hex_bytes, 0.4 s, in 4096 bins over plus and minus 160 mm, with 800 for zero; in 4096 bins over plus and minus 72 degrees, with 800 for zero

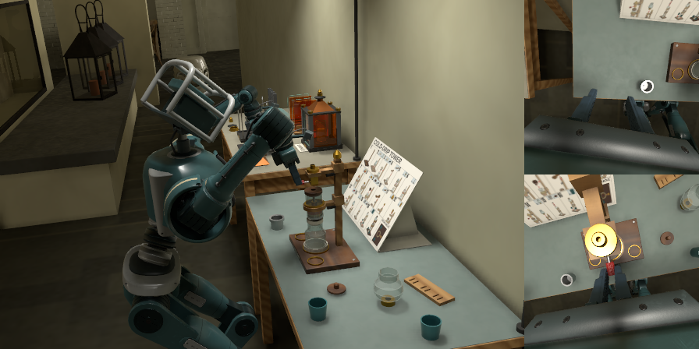R 70 627 1613, 30 95 5, 17 0 -99, 12. L -30 628 1997, 25 97 1, 0 1 -100, 52. Base. Camera 897, -2 35 94, 100 7 0

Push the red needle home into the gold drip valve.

8A2806826800800800FFF80080080080080080087F800800800
